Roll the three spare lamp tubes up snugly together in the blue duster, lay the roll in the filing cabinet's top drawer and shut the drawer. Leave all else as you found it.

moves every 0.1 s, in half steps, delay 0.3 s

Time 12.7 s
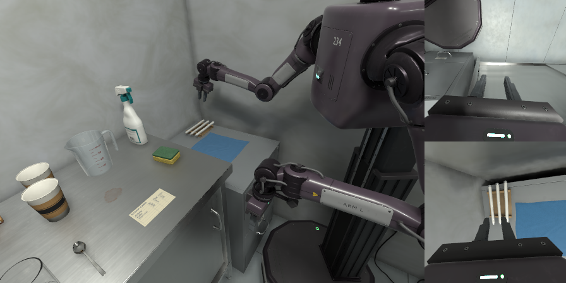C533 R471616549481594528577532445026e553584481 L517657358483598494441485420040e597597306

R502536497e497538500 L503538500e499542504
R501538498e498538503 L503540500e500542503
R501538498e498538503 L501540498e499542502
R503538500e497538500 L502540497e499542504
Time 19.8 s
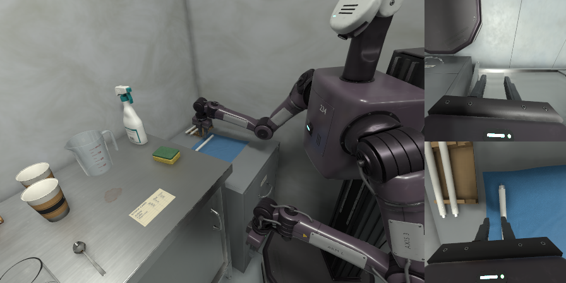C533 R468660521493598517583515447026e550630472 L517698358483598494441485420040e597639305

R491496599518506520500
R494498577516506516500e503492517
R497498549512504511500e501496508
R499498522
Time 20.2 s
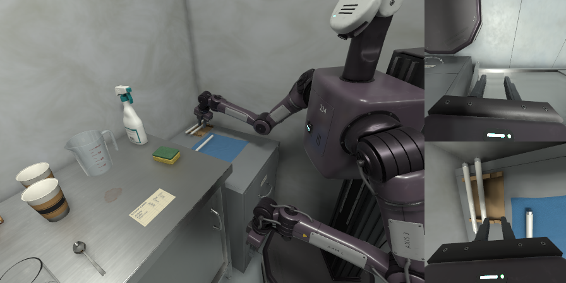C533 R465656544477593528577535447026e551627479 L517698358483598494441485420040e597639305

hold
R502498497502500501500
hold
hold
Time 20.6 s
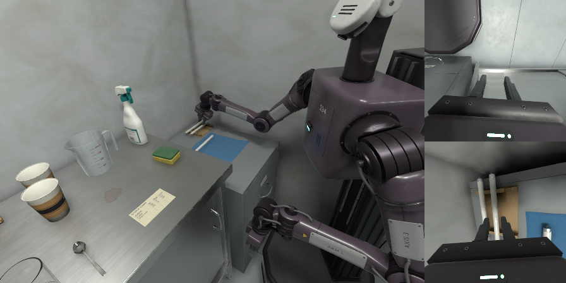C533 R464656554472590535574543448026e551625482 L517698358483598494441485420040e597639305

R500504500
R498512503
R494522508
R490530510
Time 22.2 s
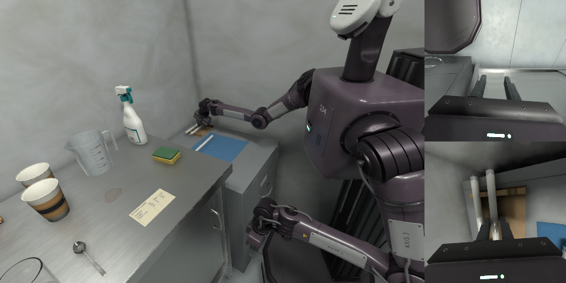C533 R461669558472590535574543448022e548621484 L517698358483598494441485420040e597639305

hold
R504496498502500501497
hold
hold
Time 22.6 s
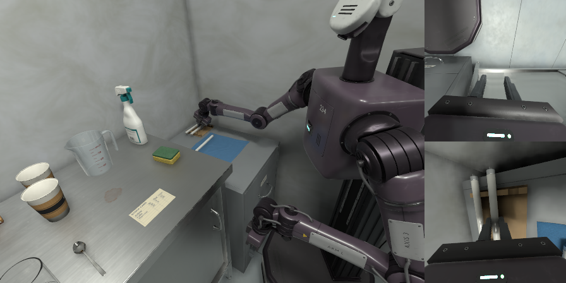C533 R460669558472590535574543448016e548621484 L517698358483598494441485420040e597639305

hold
hold
R502486497
R506472492
R512462479497500498500
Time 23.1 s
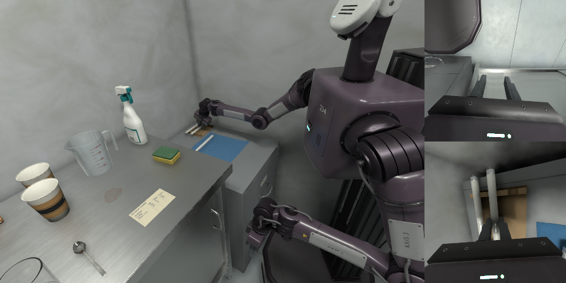C533 R461669558472589535573543448015e548622484 L517698358483598494441485420040e597639305

R518460461496500495500
R522474432494498488500
R523492406492496484500
R524502394490496483500
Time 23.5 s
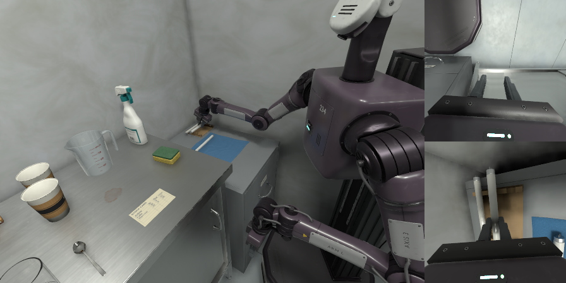C533 R462663555473590534574542447015e549623483 L517698358483598494441485420040e597639305

R525504393488498482500
R525504393486498482500
R525504393486496482500
R526506398488496482500
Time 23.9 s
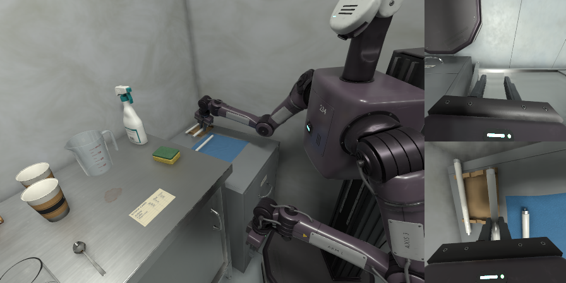C533 R467662535483595528579530447015e553629478 L517698358483598494441485420040e597639305

R523512409488498482500
R518524437489498487500
R515536469493498490500
R511534488496500492500
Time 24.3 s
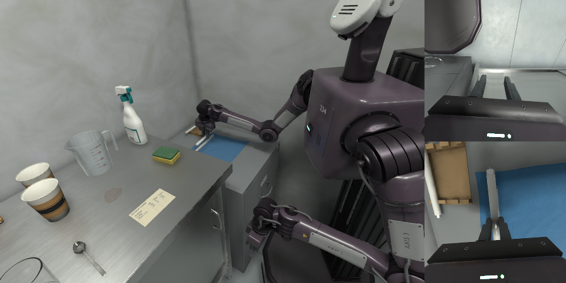C533 R473663513495598519583514447015e556634471 L517698358483598494441485420040e597639305

R505522496498500496506
R502512497498500499500
R501506498
hold
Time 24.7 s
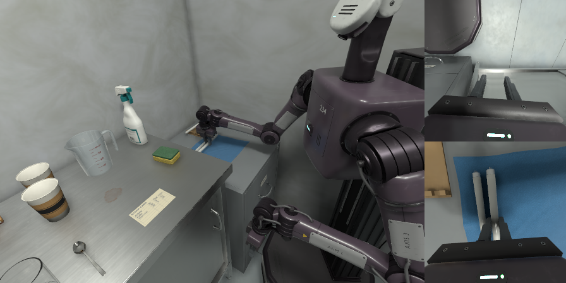C533 R475670506502599514584506447015e557635468 L517698358483598494441485420040e597639305

hold
R503500500
hold
hold
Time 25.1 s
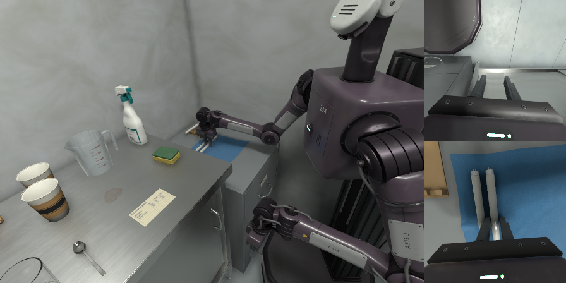C533 R475671506502599513585505447021e557635467 L517698358483598494441485420040e597639305

hold
R501488498
R503476500500500500505
R498460513502500504500
R492452531506500509500
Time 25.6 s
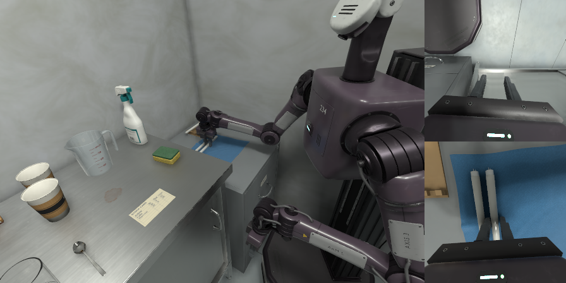C533 R475671506502599513585505447021e557635467 L517698358483598494441485420040e597639305

R481458560510502517500
R471468585513502524500
R466472596514500525500
R466476599514502525500
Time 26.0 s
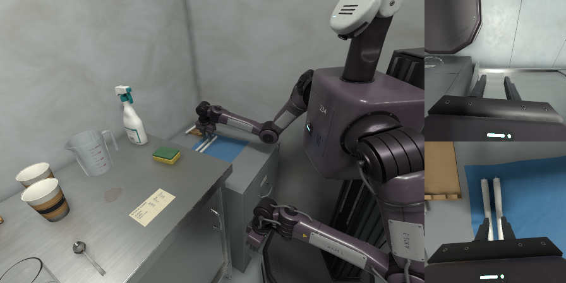C533 R474663511497599516584511447026e556634469 L517698358483598494441485420040e597639305

R466480599516502526500
R468488600519504526500
R468494600520506527500e491480523
R470500594520506524500e487480518
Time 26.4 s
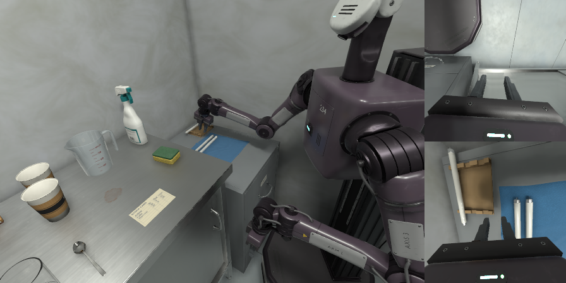C533 R466658533480594526579531448026e553631475 L517698358483598494441485420040e597639305

R477500570514504518500e490482517
R487500545511502513500e495488514
R494498523
R499498504
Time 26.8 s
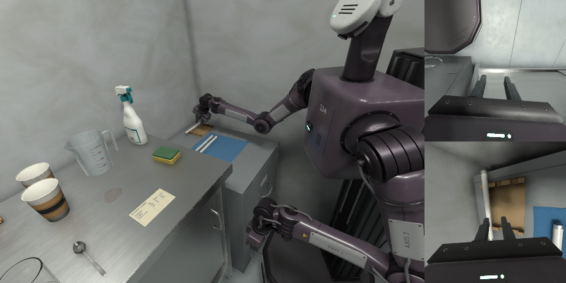C533 R459657554465585539570551450026e551626480 L517698358483598494441485420040e597639305

hold
hold
R500504500
R497510505
R490520510
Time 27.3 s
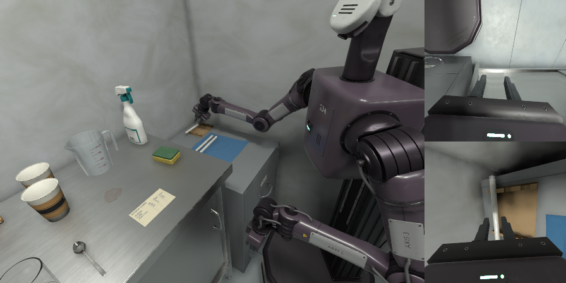C533 R457657558462582542568556452026e550624482 L517698358483598494441485420040e597639305

R485528514
R483530517502500501500
R486528517
R492522511
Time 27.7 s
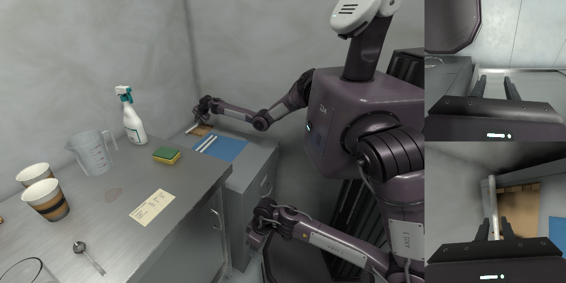C533 R456660560462583542568555452026e549623482 L517698358483598494441485420040e597639305

R495514507500500500497
R495506504500500500496
R499502502
R501502498
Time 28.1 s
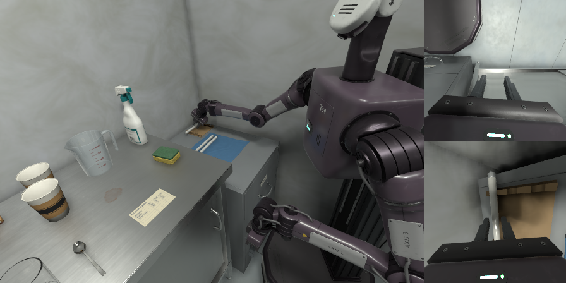C533 R453667564462582542568556452026e545618485 L517698358483598494441485420040e597639305

R501502498500500500497
hold
R501498498502500501497
hold
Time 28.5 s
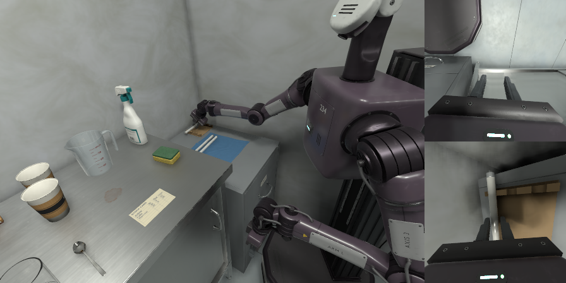C533 R452668564462582542568556452019e544616486 L517698358483598494441485420040e597639305

R502498497500500500497
hold
hold
hold
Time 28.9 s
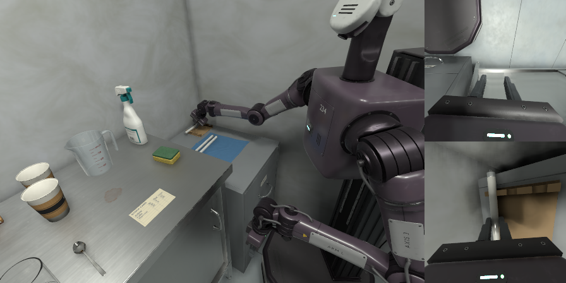C533 R452669565462582542567556452016e544616485 L517698358483598494441485420040e597639305

R503486495
R509474491
R515460479498500499500
R524458463496498495500
R534472436492498487500
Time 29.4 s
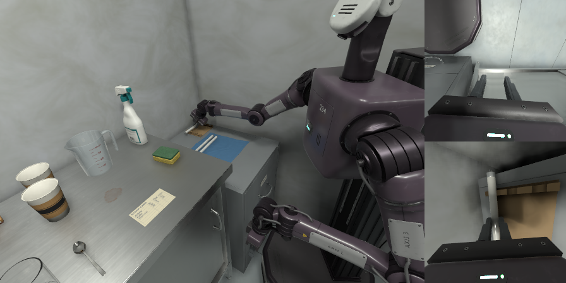C533 R452666564462582542568556452015e545618485 L517698358483598494441485420040e597639305

R541492409488498482500
R544502397488498479500
R547502396488498479500
R547502396485498480500
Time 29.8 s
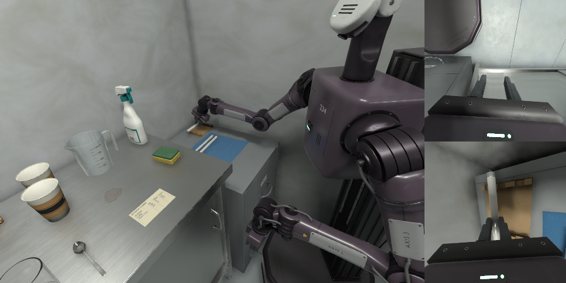C533 R458661553467586538572549451015e549623482 L517698358483598494441485420040e597639305

R547502396485498480500
R545502395486498478500
R544502397485498480500
R544504401485498480500
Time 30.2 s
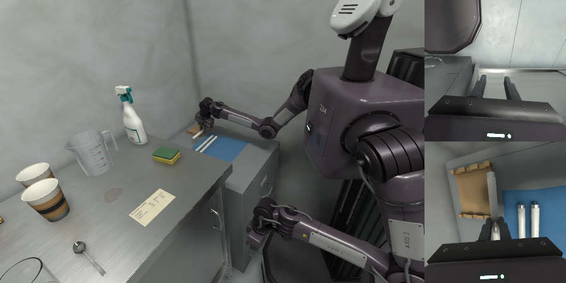C533 R468662531480594529579533448015e556632475 L517698358483598494441485420040e597639305

R541510409487496481500
R530524438489498485500e510510485
R519536470491500489500
R511534488496500492500
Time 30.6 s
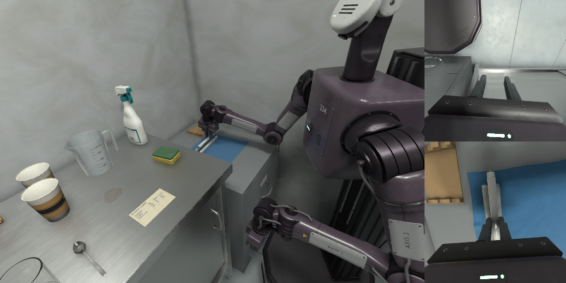C533 R478663509494598519583515447015e561636469 L517698358483598494441485420040e597639305

R506524495496500495506
R502514497
R501506498
hold
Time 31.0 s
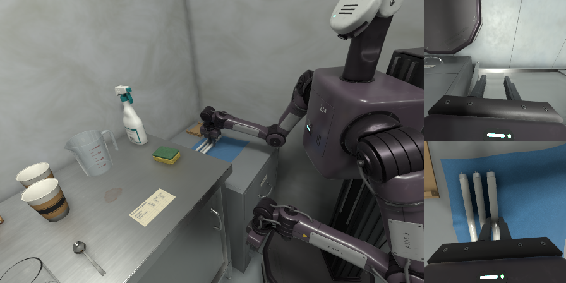C533 R481670502502599513584505447015e563638466 L517698358483598494441485420040e597639305

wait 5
R502500501
hold
hold
hold
R501488498
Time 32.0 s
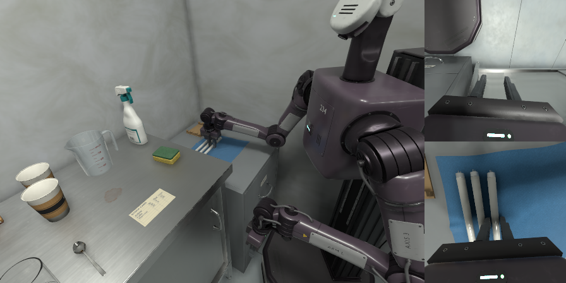C533 R481671503502599513584505447021e563638466 L517698358483598494441485420040e597639305

R500476497500500500504
R497460500
R497454510500500503500
R491468543499500504500
R484486574498498506500
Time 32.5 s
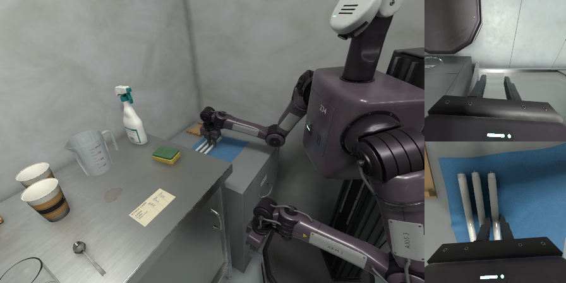C533 R481669502502599513584505447021e562638466 L517698358483598494441485420040e597639305

R481496589497498508500
R479498591499500509500
R481498589499500509500
R482498583499500509500
